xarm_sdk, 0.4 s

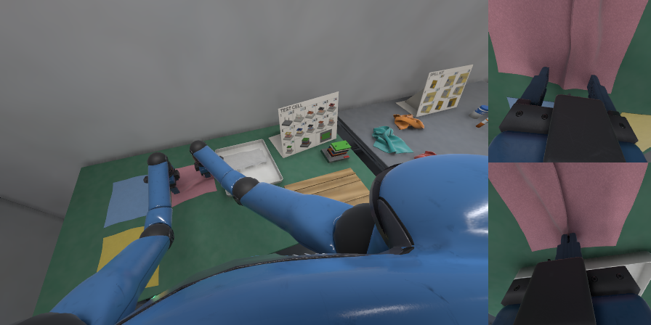R 608 33 837, 0 0 -100, 100 0 0, 2. L 596 206 832, 0 0 -100, -100 0 0, 71. Base. Head -17 54. Camera 100 -22 1613, 55 -17 -81, -30 -95 0
right.set_servo_cartesian([607.8, 32.7, 837.4, -179.8, -0.2, 90.0])
right.set_gripper_position(20)
left.set_servo_cartesian([596.4, 206.3, 832.5, -180.0, 0.1, -90.0])
left.set_gripper_position(638)
base.move(0.0, 0.0, 0.0)
head.move(-17.3, 54.5)

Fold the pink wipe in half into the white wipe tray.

right.set_servo_cartesian([607.9, 32.8, 837.2, -179.8, -0.2, 90.0])
right.set_gripper_position(0)
left.set_servo_cartesian([607.4, 208.9, 833.5, -180.0, 0.1, -90.0])
left.set_gripper_position(379)
base.move(0.1, 0.1, 0.0)
